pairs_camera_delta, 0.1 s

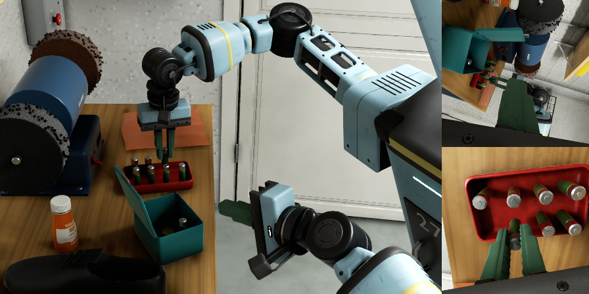R -128 12 1361, -3 86 50, -95 14 -29, 13. L 11 97 952, -72 -16 68, -14 -92 -36, 0. Camera 758, 2 -87 -50

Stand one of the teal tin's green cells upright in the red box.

R: position x=+0 y=+15 z=+9 rotation rx=+0.0 ry=+0.0 rz=+0.1 grip=-13 | L: position x=+0 y=+0 z=+0 grip=+1
